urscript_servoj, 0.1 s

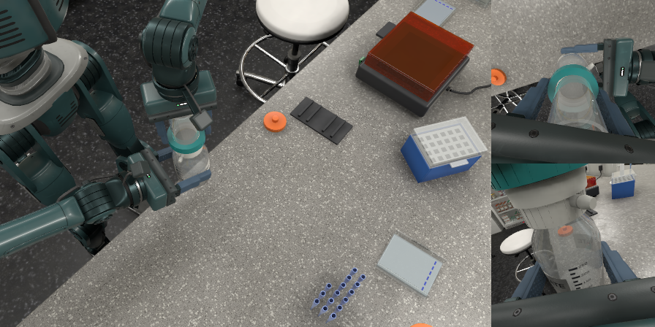R joints 53 46 -88 108 -102 -2 -20, 447 1 998, 41 89 -23, 91 -42 -2, 68. L joints 107 12 -103 89 -73 81 31, 446 -7 1115, 0 -1 -100, -68 -73 0, 66. Torso joints 498. Base. Camera 746 -326 1743, -24 44 -87, 86 51 2
servoj([0.9181, 0.8061, -1.5411, 1.8899, -1.7794, -0.0387, -0.3520]) # right
rq_move(97) # right
servoj([1.8755, 0.2129, -1.7932, 1.5589, -1.2679, 1.4176, 0.5445]) # left
rq_move(101) # left
set_torso([0.498])
set_base([0.000, 0.000, 0.0000])

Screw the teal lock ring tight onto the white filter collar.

servoj([0.9133, 0.8100, -1.5271, 1.8936, -1.7788, -0.0169, -0.3586]) # right
rq_move(119) # right
servoj([1.8435, 0.2143, -1.7562, 1.5617, -1.3169, 1.4521, 0.0825]) # left
rq_move(121) # left
